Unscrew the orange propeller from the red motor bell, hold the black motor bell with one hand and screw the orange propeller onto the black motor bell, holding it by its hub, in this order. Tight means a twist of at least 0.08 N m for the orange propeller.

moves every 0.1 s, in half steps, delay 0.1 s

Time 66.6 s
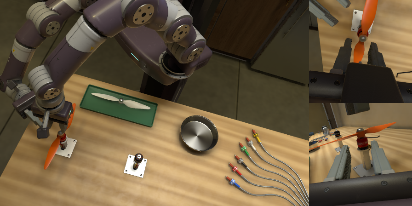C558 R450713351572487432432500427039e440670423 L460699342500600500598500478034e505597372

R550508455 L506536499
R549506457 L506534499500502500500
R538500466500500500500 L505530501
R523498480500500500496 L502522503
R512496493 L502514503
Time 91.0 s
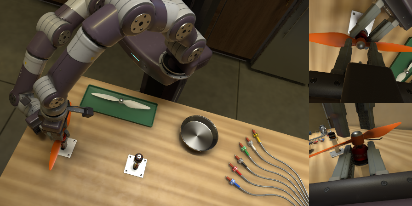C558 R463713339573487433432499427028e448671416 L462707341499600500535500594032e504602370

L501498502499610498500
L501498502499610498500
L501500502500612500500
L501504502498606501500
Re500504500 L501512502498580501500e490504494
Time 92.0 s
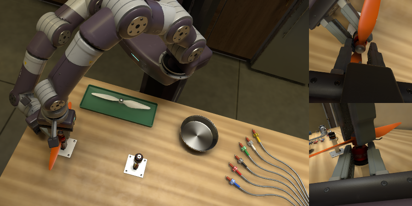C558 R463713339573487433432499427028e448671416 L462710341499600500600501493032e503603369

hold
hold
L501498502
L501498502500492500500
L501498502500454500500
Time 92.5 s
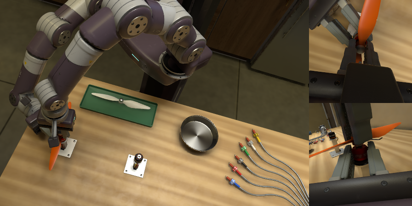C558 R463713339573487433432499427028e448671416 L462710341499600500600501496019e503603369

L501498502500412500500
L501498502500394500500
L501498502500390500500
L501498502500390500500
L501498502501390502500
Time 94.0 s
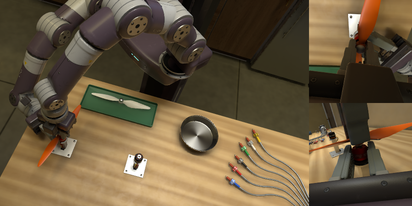C558 R463713339573487433432499427028e448672416 L462710342500600500401500516019e503603369

L500498500499436503500
L502498499500478500500
hold
hold
hold
L500486504499516503500
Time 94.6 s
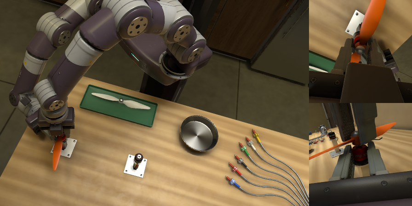C558 R463713339573487433432499427028e448671416 L462710341500600500401500487032e503603369

L500478504499538503500
L502482503500568500500
L501490502499596498500
L501494502499608498500
L501498502499612498500
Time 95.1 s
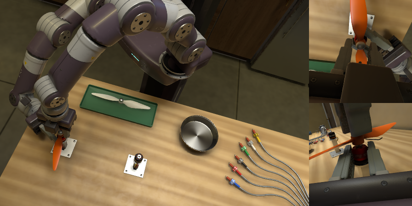C558 R463713339573487433432499427028e448671416 L462707341499600500410499544032e504601370

L501498502500612500500
L501498502500610500500
L501498502498610501500
L501498502497612499500
L501498502499612498500
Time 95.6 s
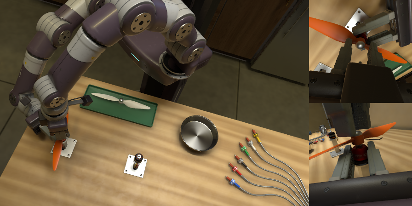C558 R463713339573487433432499427028e448671416 L462707341499600500483500598032e504601370

L499498503499610498500
L501498502498610501500
L501498502498612501500
L501500502499612498500
L501504502499606498500
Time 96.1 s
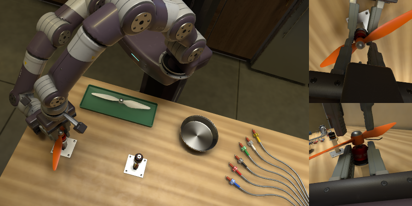C558 R463713339573487433432499427028e448671416 L462706341499600500583501556032e504602370

L501512502500580500500
L501518502500550500500
L501514502498524501500
L501504502498508501500
hold
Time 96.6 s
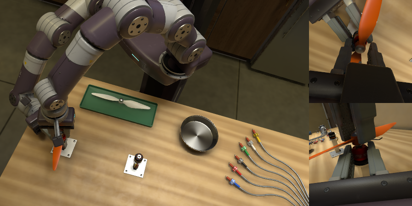C558 R463713339573487433432499427028e448671416 L462710342500600500600500505032e503603370

L501498502500500500468
hold
hold
L501498502
L501498502500492500500
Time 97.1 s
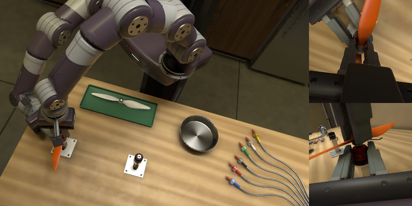C558 R463713339573487433432499427028e448671416 L462710342500600500600501505019e503603370

L501498502500452500500
L501498502501412502500
L501498502501394502500
L501498502500390500500
L501498502500390500500
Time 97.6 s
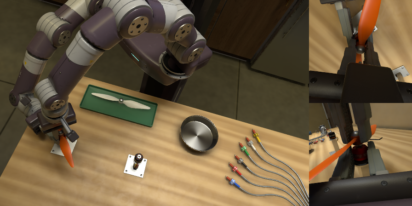C558 R463713339573487433432499427028e448671416 L462710342499600500576501565019e503603370

L501498502501390502500
L501498502501388502500
Re500504500 L501498502501388502500e495496496
L501498502501390502500
L501498502503390501500
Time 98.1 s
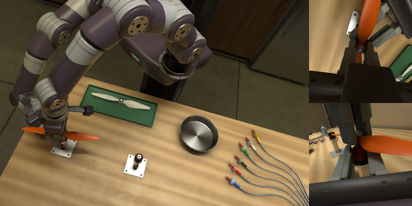C558 R463713339573487433432499427028e448671416 L462710341499600499483500598019e503603370

L501498502503388501500
L501498502501388502500
L501498502501390502500
L501498502501390502500
L501498502501390502500
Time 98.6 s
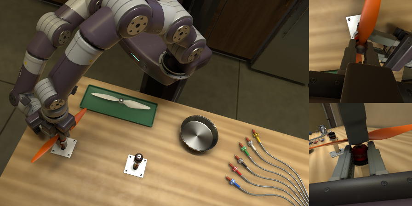C558 R463713339573487433432499426028e448671416 L462710341500600500410500544019e503603370

L501498502501398502513
L501498502501436502500
L501498502501476502500
hold
L501496502500504500500
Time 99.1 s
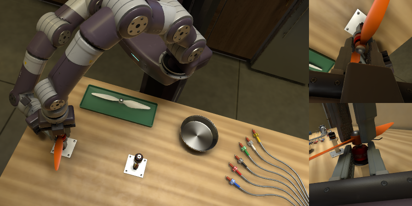C558 R463713339573487433432499426028e448671416 L462710341499600500403499475032e503603369

L501486502500518500500
L499478503500536500500
L502482503500564500500
L502490503497588499500
L501496502497600499500
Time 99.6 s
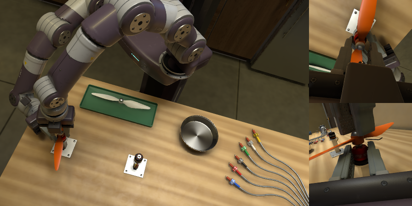C558 R463713339573487433432499426028e448671416 L462707342499600500401499512032e504601370

L501498502499602498500
L501498502500602500500
L501498502500602500500
L501498502499602498500
L501498502499602498500
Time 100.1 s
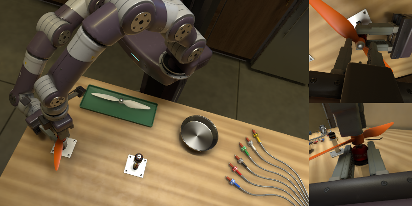C558 R463713339573487433432499426028e448671416 L462706342499600500453500588032e504601370

L501498502500602500500
L501498502498602501500
L501498502498600501500
L501498502499600498500
L501498502499602498500
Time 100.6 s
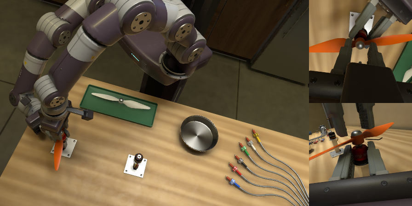C558 R463713339573487433432499426028e448671416 L462706342499600500536500593032e504601370

L499498503498602501500
L501500502498602501500
L501504502500598500500
L501512502500576500500
L501518502498548501500
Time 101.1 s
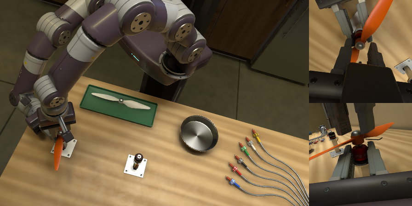C558 R463713339573487433432499427028e448671416 L462707342499600500598501518032e504602370

L501512502498524501500
hold
hold
L501498502500500500468
hold
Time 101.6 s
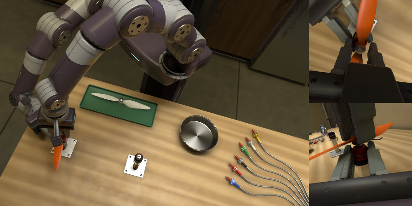C558 R463713339573487433432499427028e448671416 L462710342499600500600501502032e503603370

hold
hold
L501500502500492500500
L501498502500452500500
L501498502500412500500
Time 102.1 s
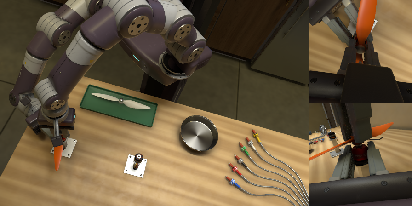C558 R463713339573487433432499427028e448671416 L462710341499600500600501509019e503603370

L501498502500394500500
L501498502500390500500
L501498502501388502500
L501498502501388502500
L501498502503390501500
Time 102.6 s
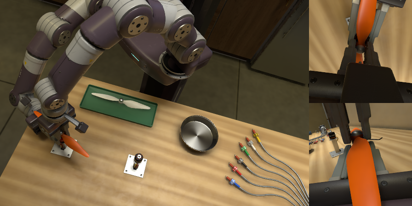C558 R463713339573487433432499427028e448671416 L462710341499600499555501584019e503603370

L501498502503390501500
L501498502500390500500
L501498502500388500500
L501498502501388502500
L501498502501390502500
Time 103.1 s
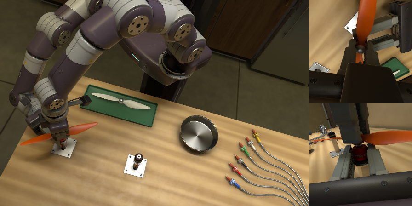C558 R463713339573487433432499426028e448671416 L462710341500600499446500584019e503603370

L501498502501390502500
L501498502501390502500
L501498502501390502500
L501498502501396502513
L501498502501436502500
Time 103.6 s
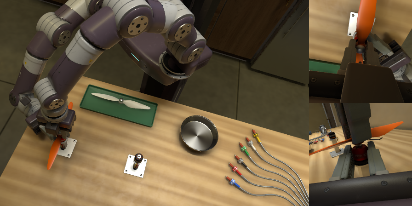C558 R463713339573487433432499426028e448671416 L462710341500600500400500497019e503603370

L501498502501478502500
hold
hold
hold
hold
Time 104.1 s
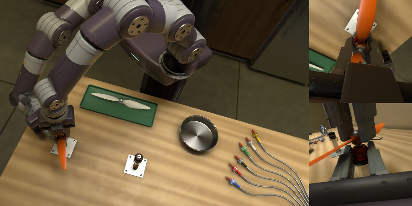C558 R463713339573487433432499426028e448671416 L462709341500600500402500479032e503603370

hold
L501488502500516500500
L501478502499536498500
L501482502499566498500
L499490503500594500500
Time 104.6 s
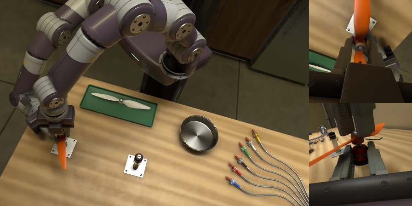C558 R463713339573487433432499426028e448672416 L462707341500600500400500506032e504602370

L501496502500606500500
L501498502500608500500
Re500504500 L501498502500608500500e494496497
L502498503499608498500
L501500502499608498500
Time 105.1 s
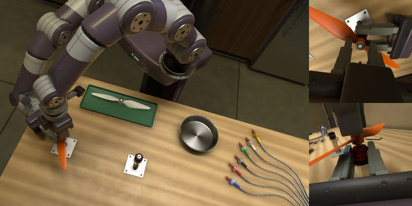C558 R463713339573487433432499426028e448672416 L462706341500600500443500582032e504601370

L501498502500608500500
L501498502500608500500
L501498502498608501500
L501498502498608501500
L501498502499608498500
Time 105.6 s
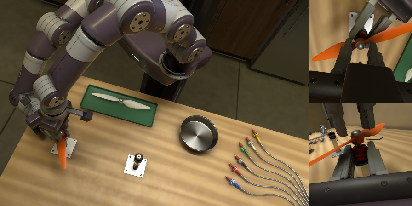C558 R463713339573487433432499426028e448671416 L462706341499600500549500587032e504601370

L501500502499608498500
L501504502500604500500
L501512502500580500500
L501518502500550500500
L501512502500524500500
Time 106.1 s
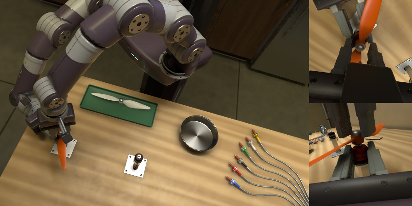C558 R463713339573487433432499427028e448671416 L462709341500600500597500525032e503603370

L501504502
hold
L501498502498500501468
hold
hold
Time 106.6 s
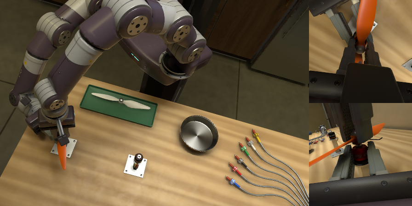C558 R463713339573487433432499427028e448671416 L462710341500600500598500521019e503603370

hold
L502498503500492500500
L502498503500454500500
L502498503500412500500
L501498502500392500500
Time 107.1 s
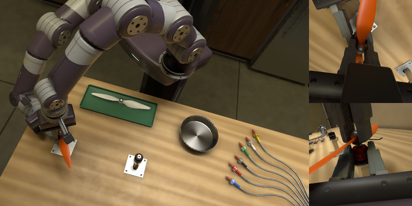C558 R463713339573487433432499426028e448671416 L462710341500600500590500544019e503603370

L501498502501388502500
L501498502501388502500
L501498502500390500500
L501498502500390500500
L501498502501390502500
